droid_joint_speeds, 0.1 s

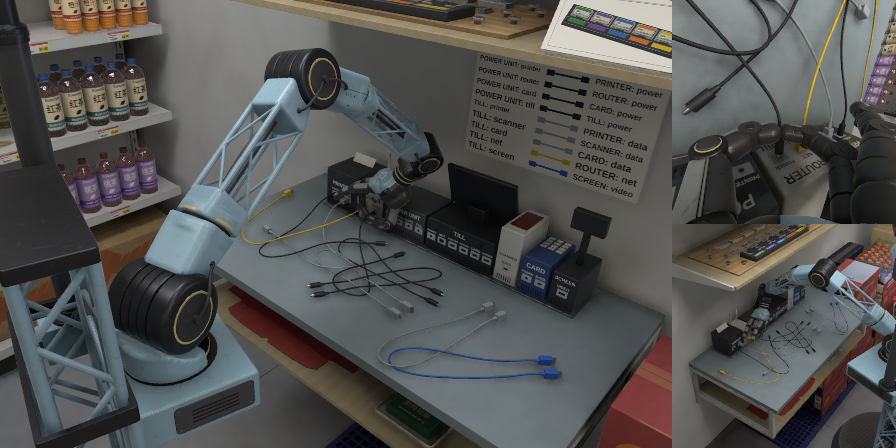R joints -28 51 -17 80 52 69 -122, 742 384 48, -26 51 -82, -27 78 56, 0, tips 0 -16 159, 30 94 176, 0 4 161, -30 94 176. Torso joints 456. Base. Camera -126 -818 851, 47 73 -49, 85 -53 2

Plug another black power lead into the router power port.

[0.01, 0.01, 0.00, -0.05, -0.01, 0.03, 0.03, 1.00, 0.000, 0.000, 0.000, 0.000, 0.000, 0.000, 0.000, 0.000, 0.000, 0.000, 0.000, 0.000, 0.000, 0.000, 0.000, 0.00]
